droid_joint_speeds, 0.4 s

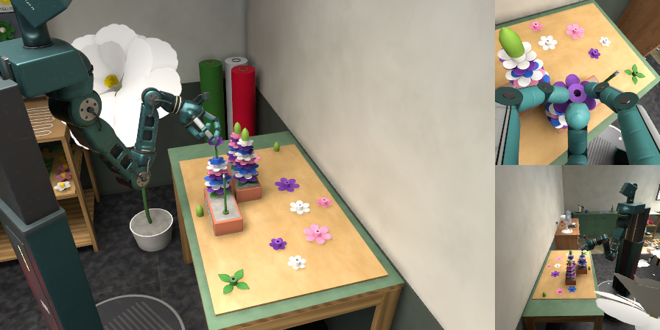R joints -10 18 139 -40 -96 144, 460 -117 1041, 17 -73 -66, -98 -6 -18, 23, tips 0 -20 142, 16 9 156, 19 -11 99. Torso joints 633. Base. Camera -346 -1027 1731, 61 57 -55, 68 -74 -1

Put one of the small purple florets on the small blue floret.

[-0.02, -0.05, -0.07, -0.05, 0.05, -0.04, 0.94, 0.000, 0.000, 0.000, 0.000, 0.000, 0.000, 0.000, 0.000, 0.000, 0.000, 0.000, 0.000, 0.000]
